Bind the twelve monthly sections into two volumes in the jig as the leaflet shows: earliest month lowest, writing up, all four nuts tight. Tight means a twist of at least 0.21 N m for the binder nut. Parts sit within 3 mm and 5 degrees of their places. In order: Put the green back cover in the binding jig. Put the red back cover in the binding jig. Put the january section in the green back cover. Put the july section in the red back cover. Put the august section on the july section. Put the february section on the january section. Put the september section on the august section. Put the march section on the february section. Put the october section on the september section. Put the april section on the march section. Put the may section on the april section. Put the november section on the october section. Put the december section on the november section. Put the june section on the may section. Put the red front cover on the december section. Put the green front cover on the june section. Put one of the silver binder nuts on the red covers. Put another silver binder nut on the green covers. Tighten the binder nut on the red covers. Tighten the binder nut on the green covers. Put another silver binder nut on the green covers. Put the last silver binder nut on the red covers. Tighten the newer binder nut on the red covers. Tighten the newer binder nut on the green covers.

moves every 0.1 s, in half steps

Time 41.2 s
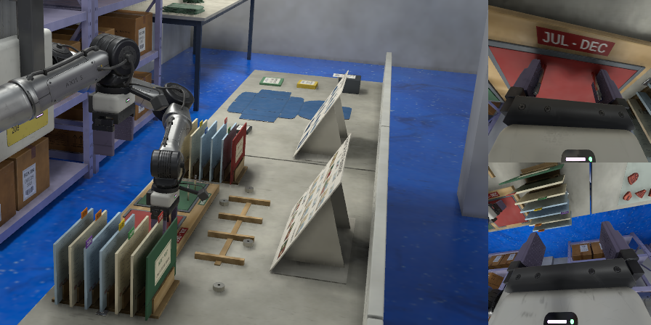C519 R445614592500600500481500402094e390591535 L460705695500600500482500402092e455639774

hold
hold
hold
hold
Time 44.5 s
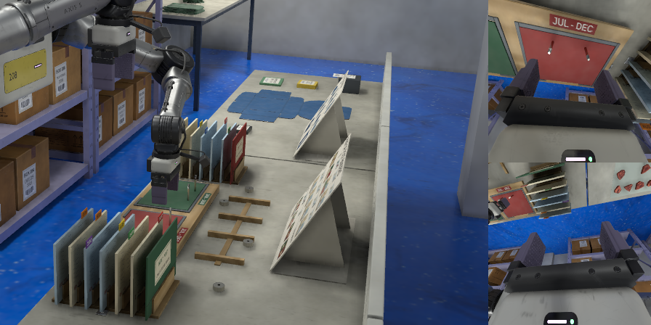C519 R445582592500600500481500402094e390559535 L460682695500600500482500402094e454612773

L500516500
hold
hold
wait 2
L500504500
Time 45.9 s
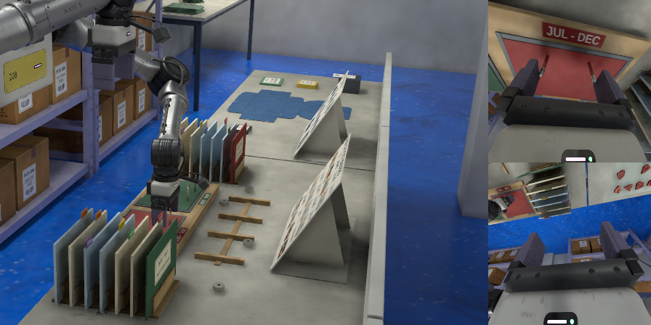C519 R445582592500600500481500402094e390559535 L460698695501600500482500402094e452619769

L502532502
L500522500
L500514500
hold
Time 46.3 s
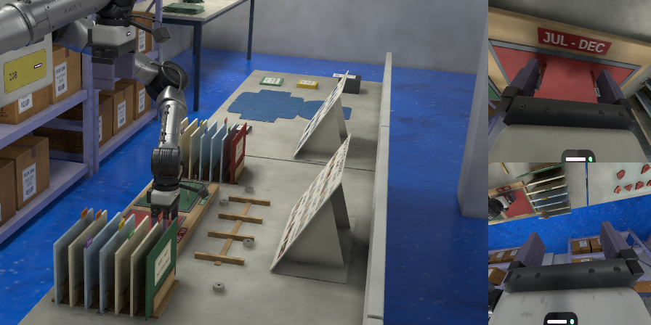C519 R445582592500600500481500402094e390559535 L460704695501600500482500402094e451622768

hold
L500500500500500500482
hold
hold
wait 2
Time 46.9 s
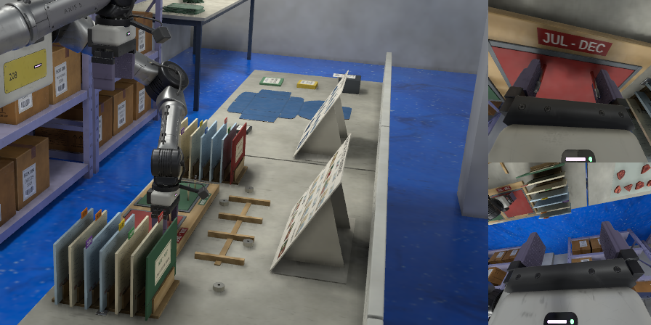C519 R445582592500600500481500402094e390559536 L460704695501600500482500402088e450622768

hold
hold
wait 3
L500492500
L500484500
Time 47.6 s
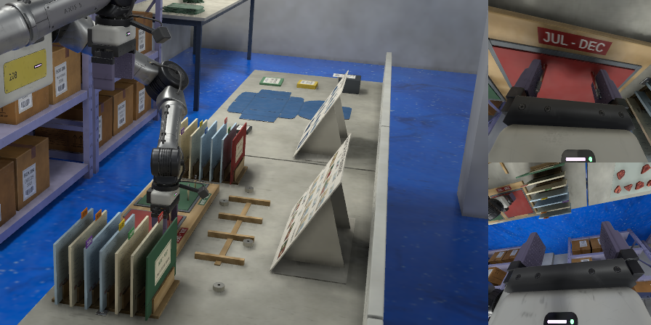C519 R445582592500600500481500402094e390559536 L460703695502600500482500402086e451622768

L502476500
L504472498500498502500
L504474498
L502480500500500502500
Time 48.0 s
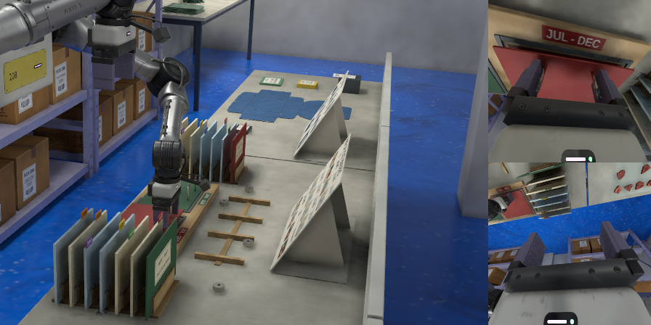C519 R445582592500600500481500402094e390559536 L461698695501600500483500401086e451620769

L500490500
L500496500500500502500
hold
hold
hold
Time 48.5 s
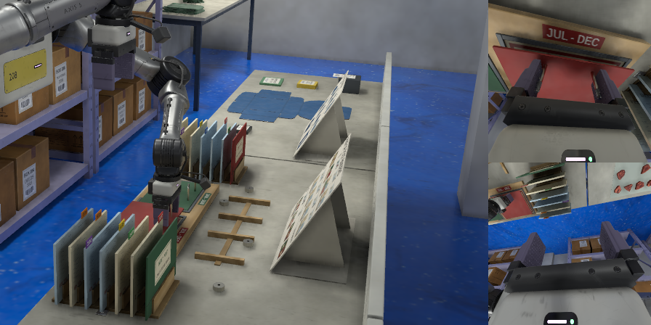C519 R445582592500600500481500402094e390559536 L461697695500600500483500402086e452619770

L498508500498500504500
L496516498
L494520498498500504500
L496520498498500504500
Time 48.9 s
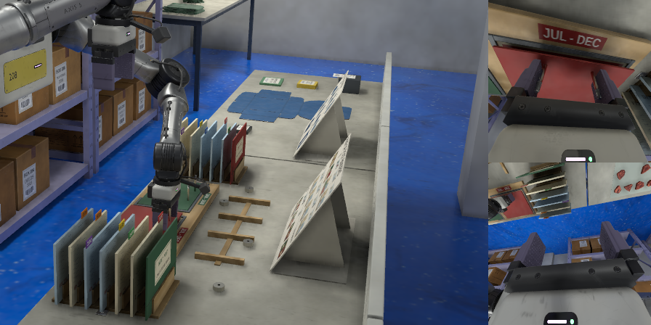C519 R445582592500600500481500402094e390559536 L460700694498600498483498402086e451620769

L500518500
L504512502
L508506505
L510502507
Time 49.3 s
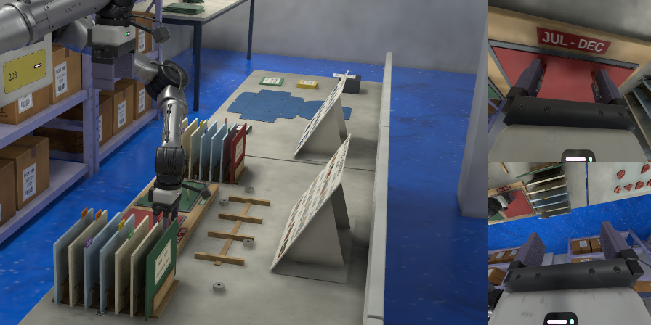C519 R444582592500600500481500402094e390559535 L460703695497600498482498402086e450622769

L510502505500500498500
L510504505500500494500
L508504503501500492500
L508504501501500492500
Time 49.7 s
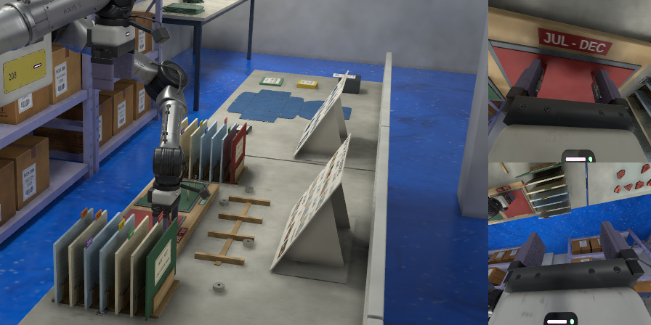C519 R444582592500600500481500402094e390559535 L460703695500600499482499402086e450622769

L506504500
L504504500500498496510
hold
hold
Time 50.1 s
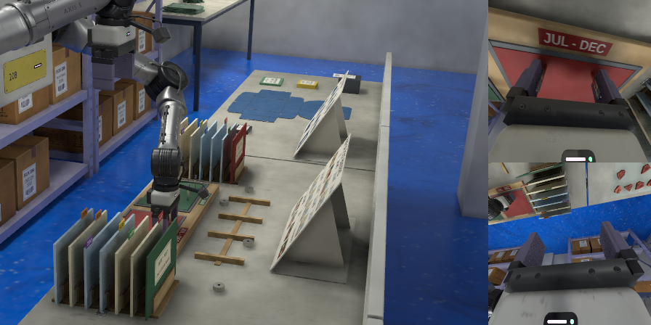C519 R445582592500600500481500402094e390559535 L460704695502600500482500402086e450622768

hold
hold
L500500500500500500500
hold
L500498498
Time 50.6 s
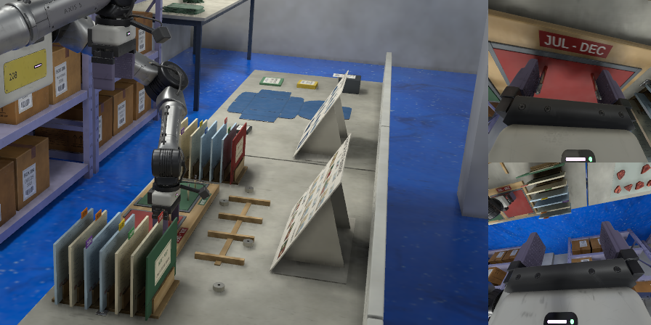C519 R445582592500600500481500402094e390559536 L461704695502600500483500402094e450622768

hold
hold
hold
L500492500
L500482500
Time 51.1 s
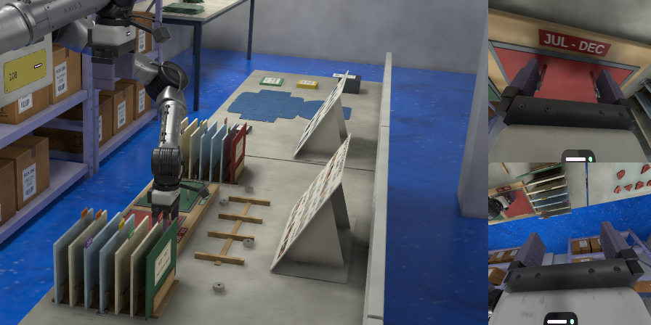C519 R445582592500600500481500402094e390559535 L461703695502600500483500402094e450622768

L502464502
L500448500
L500436500
L498434500500500502500
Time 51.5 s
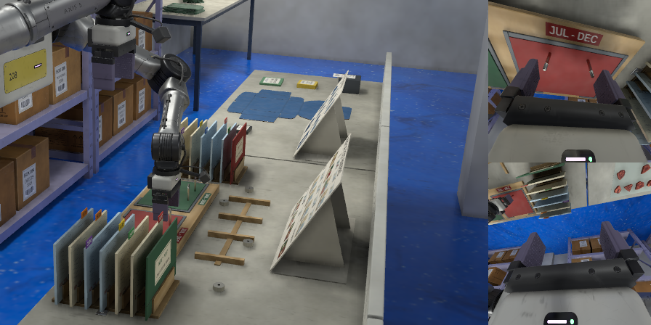C519 R445582592500600500481500402094e390559536 L461691695502600500483500402094e452617771

L496444498e514468507
L496460498502500504500
L496480500
L498494500500500502500
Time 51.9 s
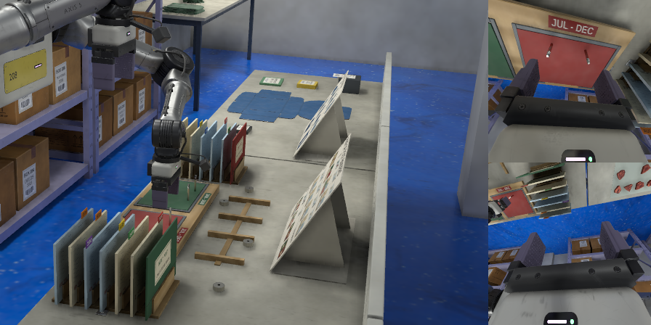C519 R445582592500600500481500402094e390559536 L460684695500600500483500402094e454612772

hold
hold
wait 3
L500504500
L502512502
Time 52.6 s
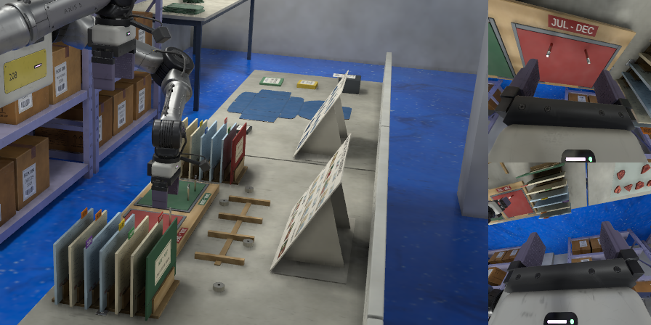C519 R445582592500600500481500402094e390559535 L460684695500600500483500402094e454613772

L502522502498500498500
L500532502
L500542502
L500546500
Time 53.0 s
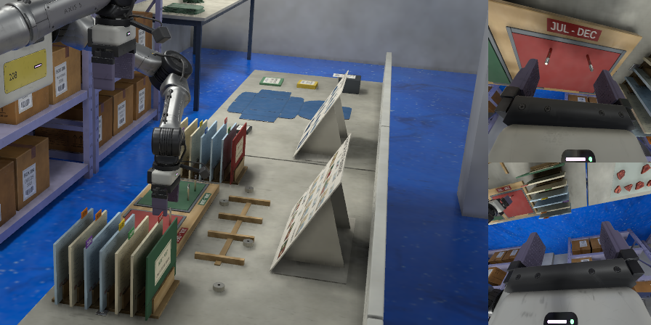C519 R445582592500600500481500402094e390559536 L460691695501600499483499402094e452616772

L500546498
L500544500
L500540500
L502534500
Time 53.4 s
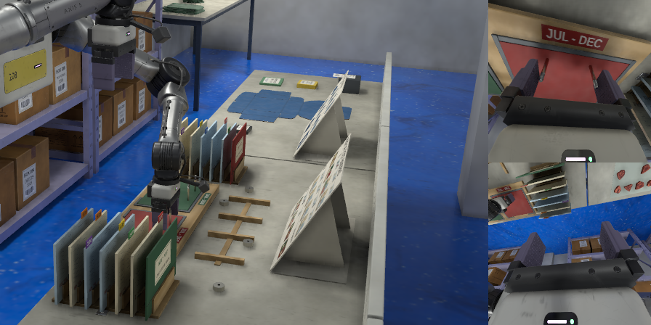C519 R445582592500600500481500402094e390559536 L460700695501600499483499402094e451620769

L500522500
L500512500
L500506500
hold
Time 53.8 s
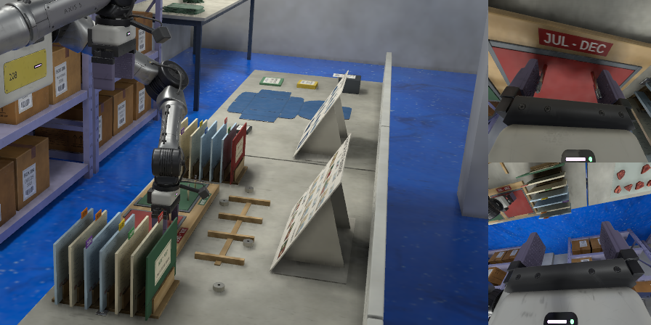C519 R445582592500600500481500402094e390559536 L460704695501600499483499402094e450622768

hold
L500500500500500500482
hold
hold
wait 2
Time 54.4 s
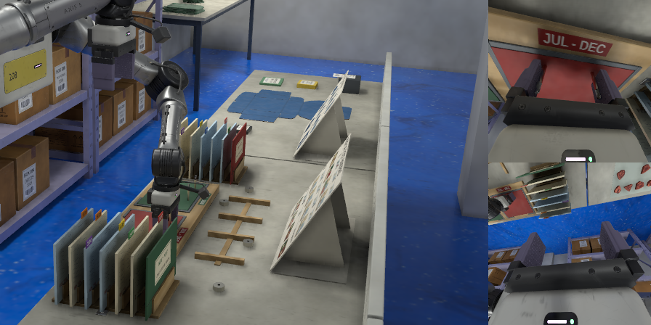C519 R445582591500600500481500402094e390559536 L460704695501600499482499402086e450622768

hold
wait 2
L500492500
L500484500
L502476500
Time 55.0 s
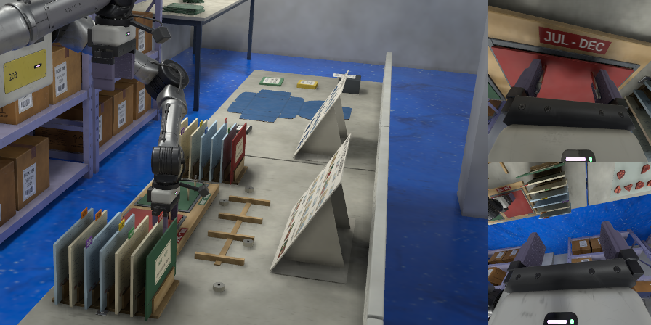C519 R445582592500600500481500402094e390559536 L460702695501600499482499402086e451621769

L502472498502500502500
L502472498
L502480498
L500490500
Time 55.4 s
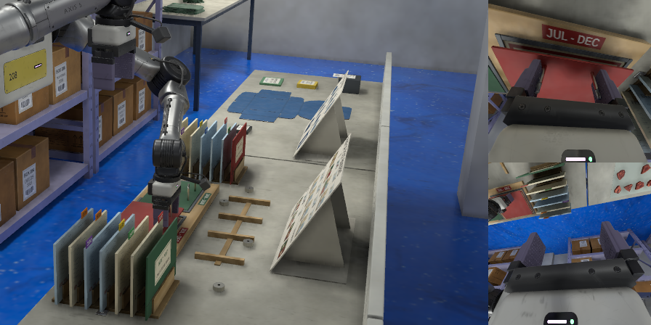C519 R445582592500600500481500402094e390559536 L461697695500600500482500402086e452619770

hold
hold
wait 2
L498506498500500504500
L496514496498500506500
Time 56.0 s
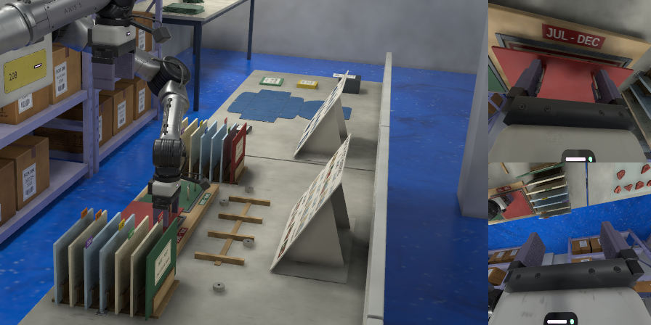C519 R445582592500600500481500402094e390559535 L460697695500600500483500402086e452619769

L496520496496500504500
L496522498
L500520500498500502500
L504512502
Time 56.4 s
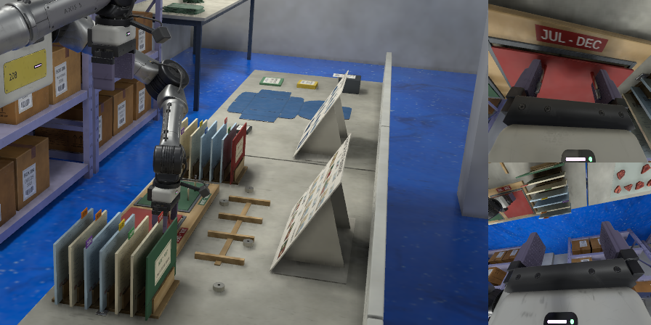C519 R445582592500600500481500402094e390559536 L460702694498600498483497402086e451621769

L508506505
L510502507
L510502505502500496500
L510502503502500494500
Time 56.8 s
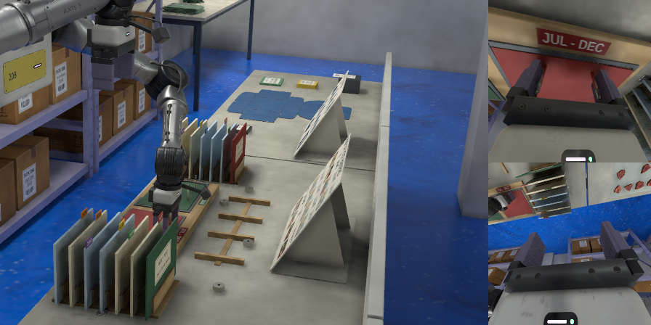C519 R444582591500600500481500402094e390559536 L460703695497600498483497402086e451622769

L508502501503500492500
L506502498501500492500
L506502498500500494500
L504502498500500496510
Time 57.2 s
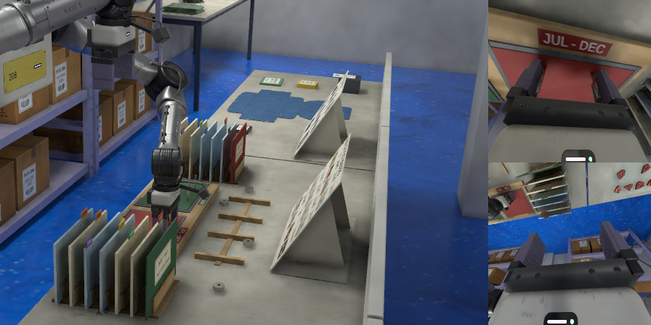C519 R444582592500600500481500402094e390559536 L460704695501600499483499402086e450622768

hold
hold
hold
L502500498
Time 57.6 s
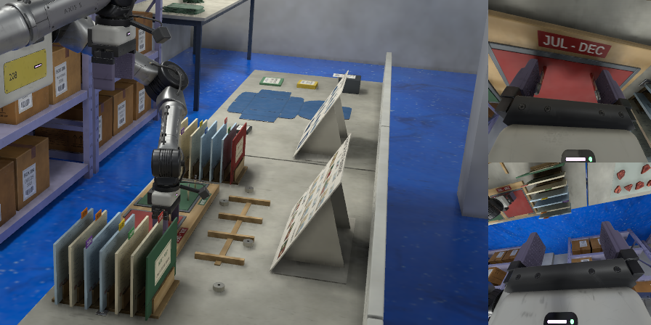C519 R445582592500600500481500402094e390559536 L461704695502600499483499402094e450622768

hold
hold
hold
L500488500
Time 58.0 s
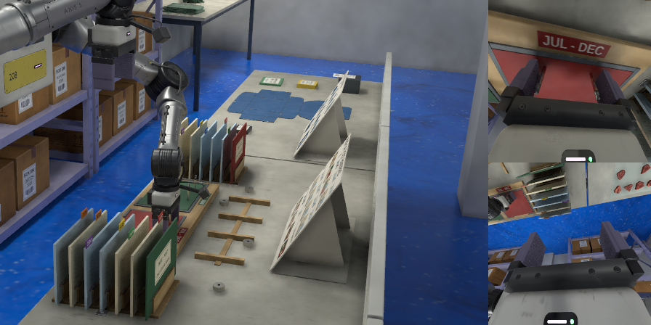C519 R445582592500600500481500402094e390559536 L461704695503600499482500402094e450622768

L500472500
L500446500
L498428500502500502500
L498426502
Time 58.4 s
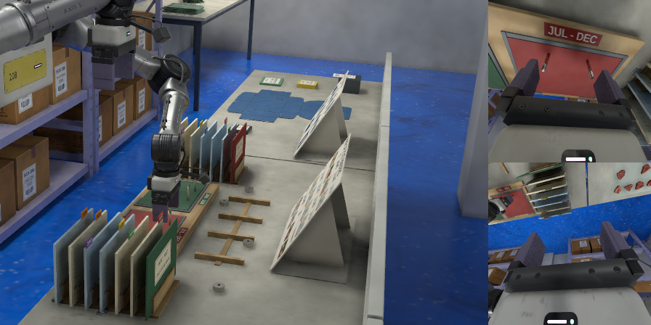C519 R445582592500600500481500402094e390559536 L460692695502600500483500402094e452618771

L496438502502500504500
L496460502
L498482502
L498496502500500502500
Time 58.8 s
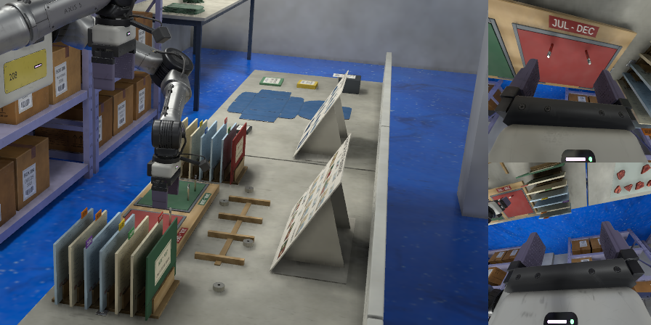C519 R445582592500600500481500402094e390559536 L460684695500600500483500402094e453613773

hold
hold
hold
hold
L500506498
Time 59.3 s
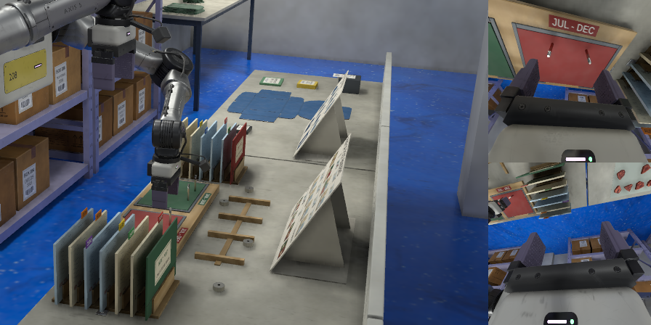C519 R445582592500600500481500402094e390559536 L460684695500600500483500402094e453613773

L500514498500500498500
L500530500
L500544502
L500554500
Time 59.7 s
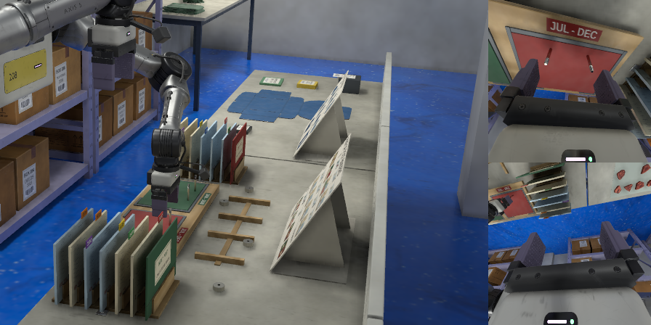C519 R445582592500600500481500402094e390559535 L460692695501600500483500402094e452616771

L502556498
L502552498
L500544502
L500532502
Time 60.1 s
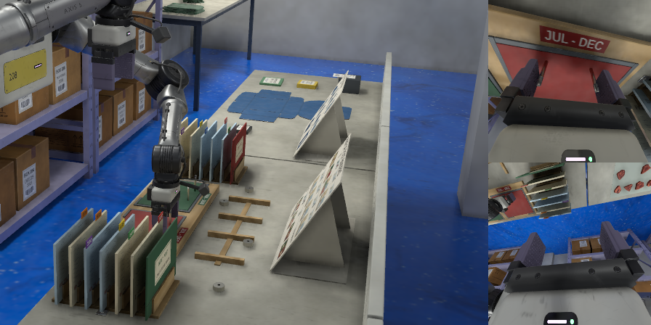C519 R445582592500600500481500402094e390559536 L460701695501600500483500402094e451621769

L500520500
hold
hold
L500500500500500500482
hold
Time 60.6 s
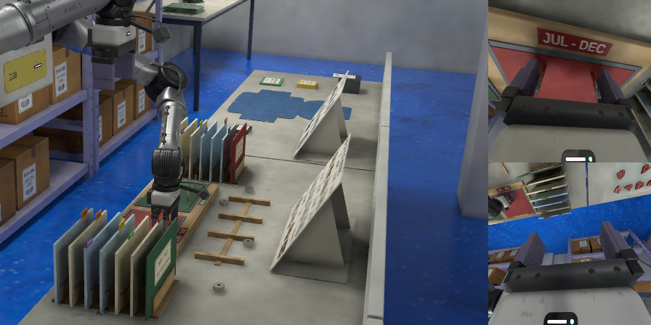C519 R445582592500600500481500402094e390559536 L460704695501600500482500402094e450623768

L500500500
hold
hold
hold
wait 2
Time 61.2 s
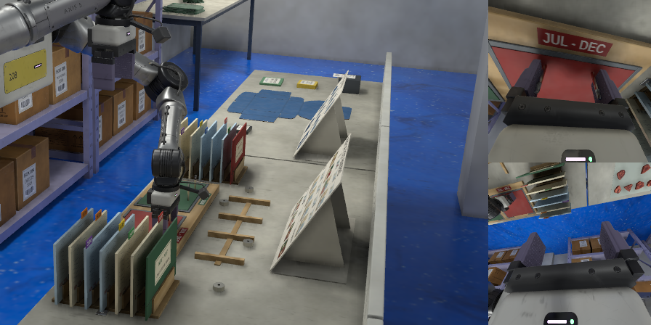C519 R445582592500600500481500402094e390559536 L460704695501600500482500402086e450623768

L500492500
L500484500e508486503
L502476500
L504472498
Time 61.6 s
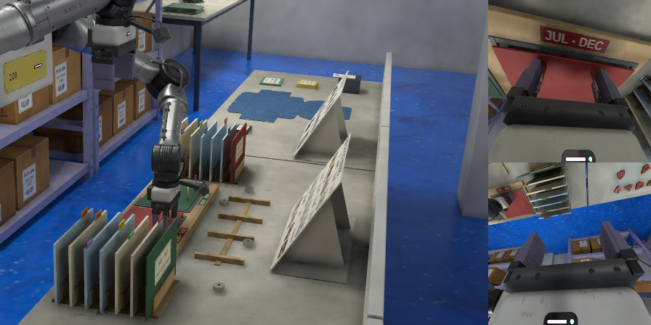C519 R445582592500600500481500402094e390559536 L460700695501600500482500402086e451621769

L502474498500500502500
L502480498
hold
L500496500
